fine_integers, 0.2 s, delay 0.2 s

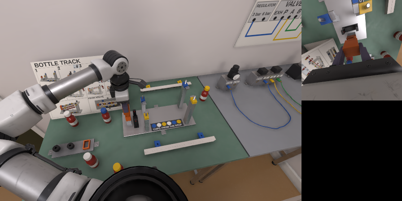R 646 14 151, 0 0 -100, -100 2 0, 42. Base. Camera 247 -17 625, 64 -14 -75, -21 -98 0
64641,1369,15098,21935,-22457,54,4169,0,0,0

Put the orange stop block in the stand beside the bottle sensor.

64638,1374,14206,21945,-22456,57,3207,-7,12,-1
